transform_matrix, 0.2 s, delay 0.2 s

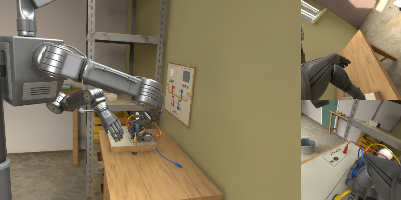R 490 -118 49, -31 11 -95, 35 94 0, 0, tips 16 33 90, 17 41 90, 5 38 51, -8 37 46, -18 35 43. L 321 -170 110, 33 -6 -94, 18 98 0, 81, tips 13 10 103, 18 -89 104, 3 -90 105, -11 -90 102, -24 -88 86. Base. Camera -267 -942 492, 71 67 -21, 69 -72 7
right matrix: -0.887 0.346 -0.307 0.490 0.327 0.938 0.112 -0.118 0.327 -0.001 -0.945 0.049; gripper: 0.000; thumb: 0.016 0.033 0.090; index: 0.017 0.041 0.090; middle: 0.005 0.038 0.051; ring: -0.008 0.037 0.046; little: -0.018 0.035 0.043
left matrix: -0.926 0.176 0.334 0.321 0.165 0.984 -0.059 -0.170 -0.339 0.001 -0.941 0.110; gripper: 0.081; thumb: 0.013 0.010 0.103; index: 0.018 -0.089 0.104; middle: 0.003 -0.090 0.105; ring: -0.011 -0.090 0.102; little: -0.024 -0.088 0.086
base: 0.000 0.000 0.000

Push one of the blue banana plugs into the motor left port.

right matrix: -0.888 0.345 -0.305 0.491 0.327 0.938 0.112 -0.118 0.325 -0.001 -0.946 0.048; thumb: 0.019 0.056 0.074; index: 0.021 0.023 0.074; middle: 0.006 0.037 0.053; ring: -0.009 0.036 0.047
left matrix: -0.927 0.176 0.332 0.323 0.166 0.984 -0.058 -0.171 -0.337 0.001 -0.942 0.109
